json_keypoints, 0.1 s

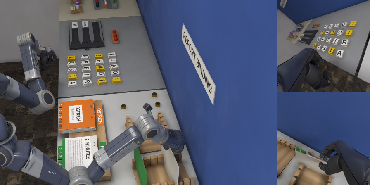R 684 -224 1023, 6 33 -94, 98 -17 0, 12, tips 14 34 124, 24 60 125, 7 60 125, -10 40 66, -21 39 59. L 400 558 997, 0 0 -100, -76 -65 0, 17, tips 17 -24 106, 17 -70 107, 6 -44 74, -10 -40 66, -22 -40 59. Base. Camera 104 -1282 2135, 32 75 -58, 92 -39 0
{"right": {"points": [676.5, -263.9, 1136.3, 667.9, -221.6, 1023.2, 699.1, -227.1, 1023.2], "thumb": [14.4, 33.6, 124.2], "index": [23.7, 60.2, 125.5], "middle": [6.5, 60.3, 125.4], "ring": [-9.8, 40.3, 65.9], "little": [-21.2, 38.9, 59.4]}, "left": {"points": [400.2, 558.8, 1117.1, 386.0, 546.2, 997.2, 414.4, 570.2, 997.1], "thumb": [16.9, -24.4, 106.2], "index": [16.9, -69.5, 107.4], "middle": [6.3, -43.7, 74.1], "ring": [-10.0, -40.2, 65.8], "little": [-21.7, -39.6, 59.1]}, "base": [0.0, 0.0, 0.000]}

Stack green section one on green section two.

{"right": {"points": [676.3, -263.7, 1126.9, 667.8, -221.5, 1013.8, 699.0, -227.0, 1013.9], "thumb": [14.5, 33.4, 124.3], "middle": [6.5, 59.5, 125.4], "ring": [-9.9, 40.0, 65.3], "little": [-20.6, 39.1, 58.7]}, "left": {"points": [400.0, 558.8, 1117.2, 385.8, 546.2, 997.3, 414.2, 570.2, 997.1], "thumb": [16.6, -24.7, 106.2], "index": [16.8, -69.4, 107.5], "middle": [6.3, -43.5, 73.4], "ring": [-10.1, -40.4, 65.4], "little": [-21.5, -39.6, 59.2]}, "base": [0.1, 0.1, 0.000]}
